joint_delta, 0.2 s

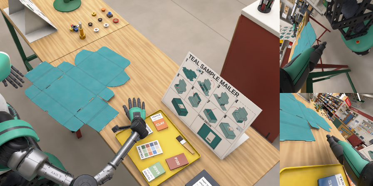R joints 59 61 -51 87 111 -50 -53, 589 -244 818, 14 24 -96, 52 80 28, 29, tips 55 104 74, 27 145 95, 4 150 106, -18 145 97, -40 121 88. L joints 85 137 -101 133 124 -56 -111, 221 404 802, 23 9 -97, -15 99 5, 28, tips 55 -104 74, 26 -141 100, 4 -153 102, -18 -145 98, -39 -121 88. Torso joints 181. Base. Camera 126 -884 2048, 38 48 -79, 79 -61 0

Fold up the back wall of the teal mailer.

R500499500499500500500500t500500500i500500501m500503496r500500500l499502497 L504458502476500507512501t500500500i500498496m500500500r500501501l500497496 B500500500
